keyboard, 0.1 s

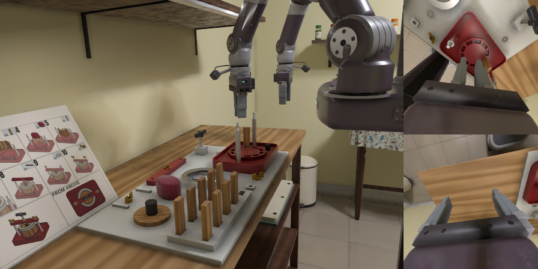R 352 193 1345, 0 100 0, -42 0 -91, 94. L 119 184 1018, 0 100 1, -19 -1 98, 22. Base. Camera 1222, -1 24 97, 100 5 0

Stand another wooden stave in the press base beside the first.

L> a7 r1 s19 q4 z5
